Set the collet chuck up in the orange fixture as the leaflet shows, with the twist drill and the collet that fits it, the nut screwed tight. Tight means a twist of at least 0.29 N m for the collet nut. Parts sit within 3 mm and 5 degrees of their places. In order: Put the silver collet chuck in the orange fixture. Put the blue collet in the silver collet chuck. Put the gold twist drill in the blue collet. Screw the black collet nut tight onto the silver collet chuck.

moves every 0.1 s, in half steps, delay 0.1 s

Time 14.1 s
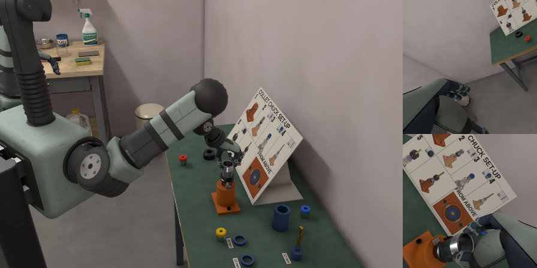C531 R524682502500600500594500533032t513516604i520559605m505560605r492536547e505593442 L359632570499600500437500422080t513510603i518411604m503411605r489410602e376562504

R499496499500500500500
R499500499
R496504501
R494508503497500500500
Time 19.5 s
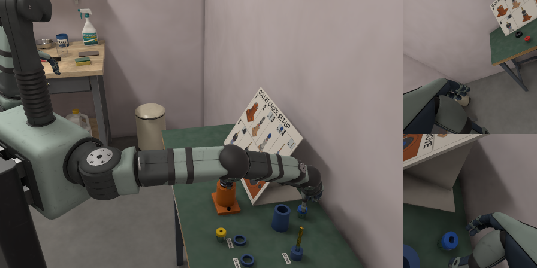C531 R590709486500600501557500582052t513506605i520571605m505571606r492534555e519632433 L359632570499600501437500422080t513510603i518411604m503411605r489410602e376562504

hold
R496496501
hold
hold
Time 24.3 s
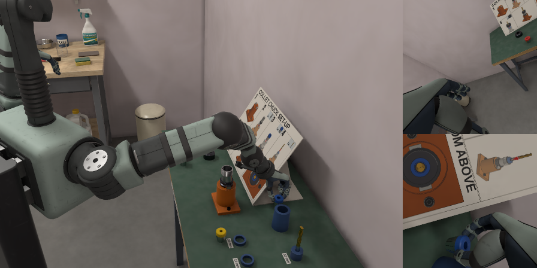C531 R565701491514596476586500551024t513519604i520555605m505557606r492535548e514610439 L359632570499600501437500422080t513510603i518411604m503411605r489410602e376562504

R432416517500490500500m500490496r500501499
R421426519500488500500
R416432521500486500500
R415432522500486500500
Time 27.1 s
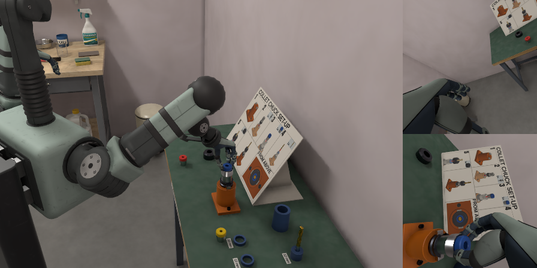C531 R522684504519596479570501571024t513519605i520555605m505557606r492536547e504594446 L359632570500600501437500422080t513510603i518411604m503411605r489410602e376562504

R499494499500498500500t500499500
R500474497i500501499m500500499
R503452492501500499500t500499500m500501500
R519440473504502501500t500496500i500506500m500505500r500500501e505484442
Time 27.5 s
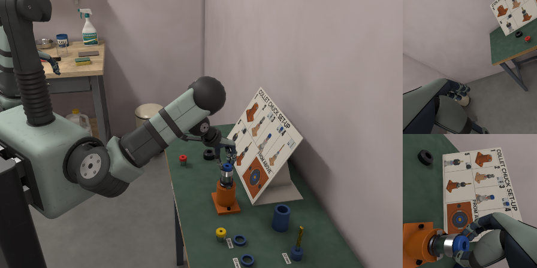C531 R523680504520596479569501572027t513518605i521557605m505558605r492536547e504591442 L359632570499600500437500422080t513510603i518411604m503411605r489410602e376562504

R539442451507504504500t500495500i500508500m500507500r500499504e516496414
R558470431508506506500t500497500r500498505e526516398
R568500421507508507500i499503500m500502500r500498505e529538396
R573514417507508507500r500499504
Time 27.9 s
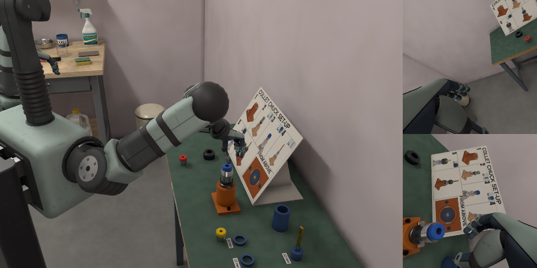C531 R530671495517597483571500570038t513514605i521564605m505564606r492535550e507592427 L358632570500600500437500422080t513510603i518411604m503411605r489410602e376562504

R571516418507508507500r500500503
R568516418508508509500
R568516418510508507500
R568516418508508506500r500500501
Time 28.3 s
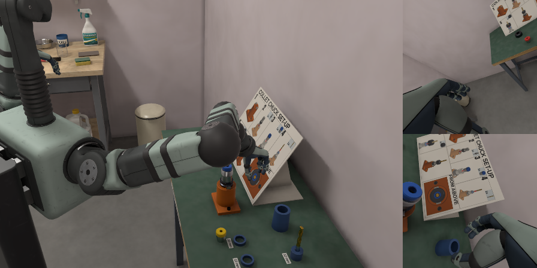C531 R545675478510599488575500566038t513514605i520565605m505565606r492534555e510604404 L359632570499600500437500422080t513510603i518411604m503411605r489410602e376562504

R568516418507508507500e498596429
R567516420507506507500e496600445
R567520417507508507500e490586456
R566524421508508506500
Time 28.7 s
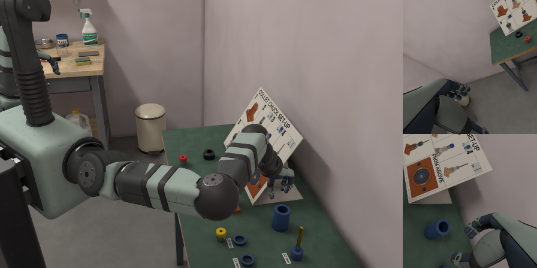C531 R562679458504600495579500561038t513514605i520565605m505565606r492534556e508628386 L359632570499600501437500422080t513510603i518411604m503411605r489410602e376562504

R560530427507506504500
R541534448506504503500
R520538472
R506526489500502500500
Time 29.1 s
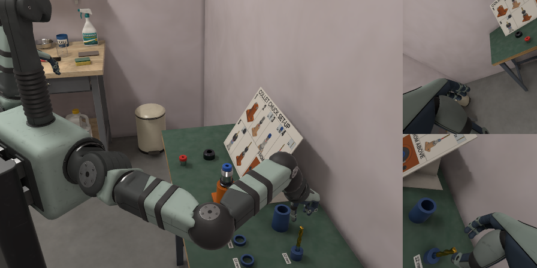C531 R573686445500600500581500558038t513514605i520565605m505565606r492534556e507636383 L359632570499600501437500422080t513510603i518411604m503411605r489410602e376562504

hold
hold
R497498500
hold
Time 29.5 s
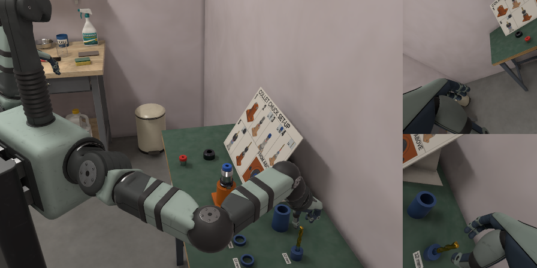C531 R574689444500600500582500557038t513514605i520565605m505564606r492534556e507636383 L359632570499600501437500422080t513510603i518411604m503411605r489410602e376562504

R497500500t500502500i500498500m501498500
R499512501t500506500i500495500m501494500
R497528503
R497540503t499505500i500495500m500494500
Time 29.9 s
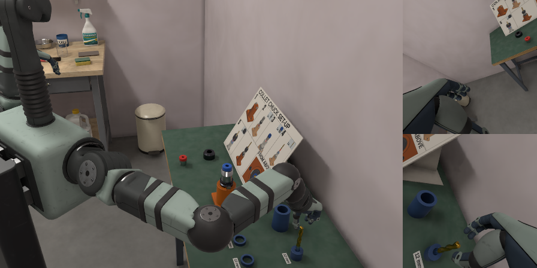C531 R574692445500600500582500557030t513518605i520561605m506560606r492534556e507636383 L359632570499600501437500422080t513510603i518411604m503411605r489410602e376562504

R497544500t499505500i500495500m500494500
R499538499t500505500i500495500m500494500
R499526499t500505500i500495500m500494500
R497510500t500505500i500495500m500494500
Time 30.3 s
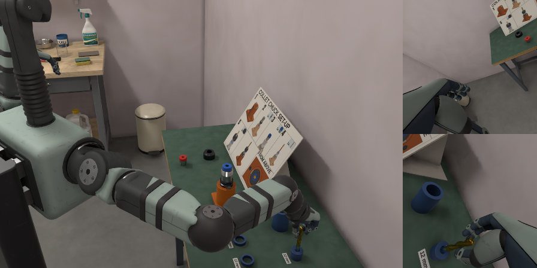C531 R575700445500600500582500558018t513523605i520555605m506553606r492534556e507636383 L359632570499600501437500422080t513510603i518411604m503411605r489410602e376562504

Rt500505500i500495500m500494500
Rt500506500i500495500m500494500
Rt500506500i500494500m500493500
Rt500506500i500494500m500494499
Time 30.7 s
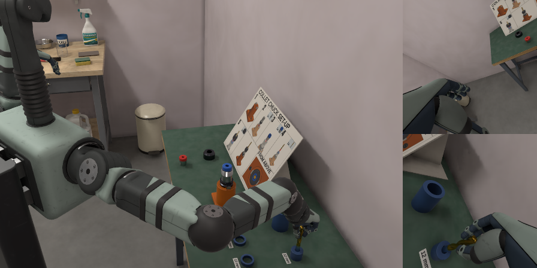C531 R574701445500600500582500557008t513528605i520550606m506547606r492534556e507636383 L359632570499600501437500422080t513510603i518411604m503411605r489410602e376562504

Rt500503499i500498499m500498499
Rt500508497i499498498m499497498r500500499
Rt501512495i499496498m499496497r500500497
Rt501513495i499494498m499495497
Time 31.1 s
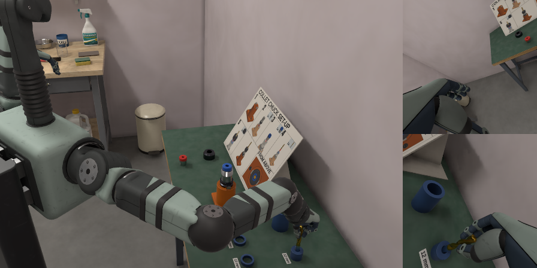C531 R574701445500600500582500557004t513530605i520549605m505544605r492534554e507636383 L359632570499600501437500422080t513510603i518411604m503411605r489410602e376562504

hold
Rt501508497i498492497m500498499r500500498
Rt501506498m500500501r500500498
R496496501m500501501r500500498
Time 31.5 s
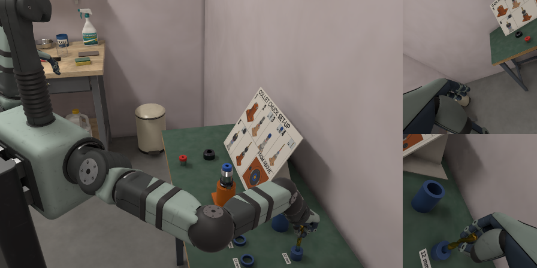C531 R574701445500600500582500557001t513532604i520550606m505542604r492534552e507636383 L359632570499600501437500422080t513510603i518411604m503411605r489410602e376562504

Rr500500498
Rr500500498
hold
hold
R497470500r500501499
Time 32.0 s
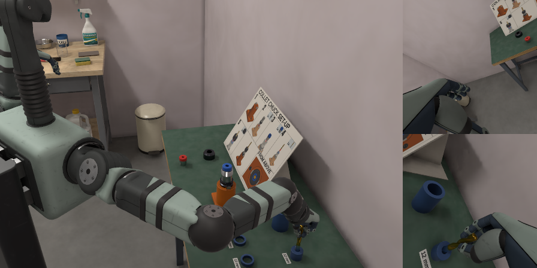C531 R574701445500600500582500557002t513531604i520549606m505542604r492534549e507636383 L359632570499600501437500422080t513510603i518411604m503411605r489410602e376562504

R496440501
R490412507
R482398515
R463402537500498500500t501509497i498491497r500501499
